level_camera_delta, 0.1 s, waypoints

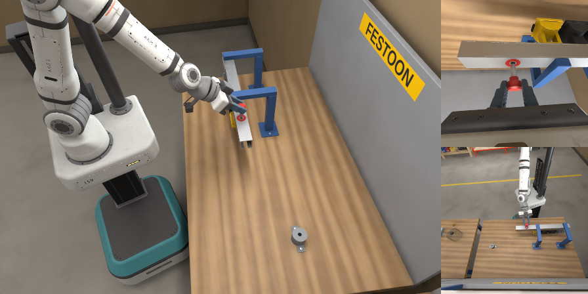R 22 669 695, 68 71 20, -28 -1 96, 26. Base. Camera 1714, -5 78 62, 100 6 0

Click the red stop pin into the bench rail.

R501518500500500498488 B500500500
